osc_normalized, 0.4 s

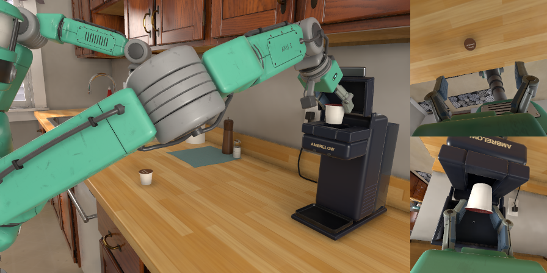R 775 -396 319, 76 0 -65, 1 100 0, 46. L 463 84 232, 0 0 -100, 0 -100 0, 116. Base. Camera 108 -783 398, 56 80 -23, 82 -57 2

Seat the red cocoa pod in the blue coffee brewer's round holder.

[0.027, -0.001, -0.153, 0.000, 0.000, 0.000, 0.24, -0.001, -0.001, 0.001, 0.000, 0.000, 0.000, -1.00, 0.000, 0.000, 0.000]
